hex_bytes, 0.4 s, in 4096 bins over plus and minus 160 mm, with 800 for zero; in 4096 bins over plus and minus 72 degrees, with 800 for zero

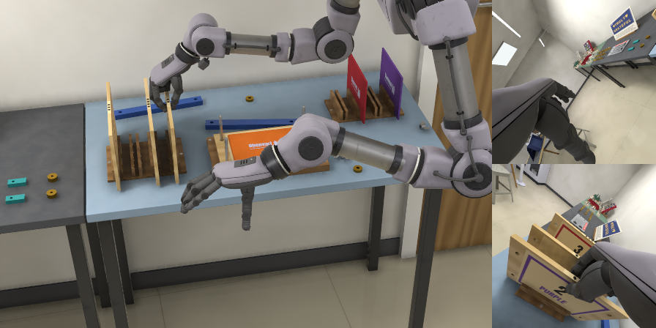R -232 1101 1773, 0 100 0, -99 0 -16, 3, tips 14 37 124, 21 55 125, 5 55 125, -11 40 64, -27 38 58. L -82 954 1156, -39 89 -26, 92 36 -14, 96, tips 15 12 123, 26 -105 124, 5 -106 125, -16 -106 122, -40 -102 103. Base. Camera 1264, -2 59 81, 100 3 0

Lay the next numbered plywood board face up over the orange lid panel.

7FC80468E800800800FFF8078117F28007EF7FD8007F07F57FF8017CD7FF8007E0800800800800800800000800800800800800800800800800800800800800800800800800800
